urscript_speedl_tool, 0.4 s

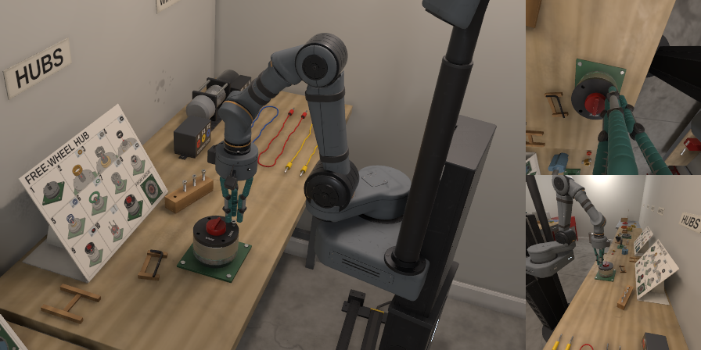R -15 888 1163, 0 100 1, 81 0 59, 17. Base. Camera 1013, 4 55 84, 100 -7 0

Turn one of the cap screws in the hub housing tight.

speedl(in_tool([0.000, 0.000, 0.000, 0.01, 0.00, -1.96]), a=5)
rq_move(221)
set_base([0.000, 0.000, 0.000])
